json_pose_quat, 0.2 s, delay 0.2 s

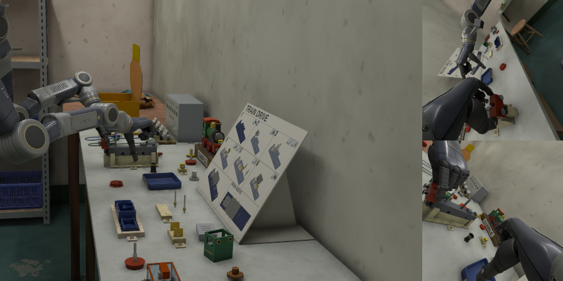R 545 214 114, 40 30 -87, 47 75 47, 72, tips 15 -12 123, 15 106 124, 6 43 74, -10 40 67, -21 39 60. L 421 373 91, 29 -5 -96, -35 93 -15, 26, tips 3 -19 123, 18 -74 126, 6 -45 63, -10 -43 56, -22 -42 51. Base. Camera 460 -1458 517, 17 96 -22, 98 -17 5
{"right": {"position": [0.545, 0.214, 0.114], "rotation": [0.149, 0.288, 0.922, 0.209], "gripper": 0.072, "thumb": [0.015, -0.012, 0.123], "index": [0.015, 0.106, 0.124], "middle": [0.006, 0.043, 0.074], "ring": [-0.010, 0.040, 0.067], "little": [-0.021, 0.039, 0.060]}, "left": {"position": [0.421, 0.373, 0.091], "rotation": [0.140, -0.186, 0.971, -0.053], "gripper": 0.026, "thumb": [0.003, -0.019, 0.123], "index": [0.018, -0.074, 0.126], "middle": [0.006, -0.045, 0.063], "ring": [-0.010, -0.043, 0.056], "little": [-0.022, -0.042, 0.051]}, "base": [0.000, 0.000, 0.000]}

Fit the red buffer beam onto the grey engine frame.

{"right": {"index": [0.016, 0.106, 0.124], "ring": [-0.010, 0.040, 0.066]}, "left": {"position": [0.420, 0.373, 0.081], "rotation": [0.140, -0.186, 0.971, -0.052], "gripper": 0.011, "thumb": [0.009, -0.042, 0.119], "index": [0.018, -0.052, 0.120], "ring": [-0.011, -0.043, 0.056]}}
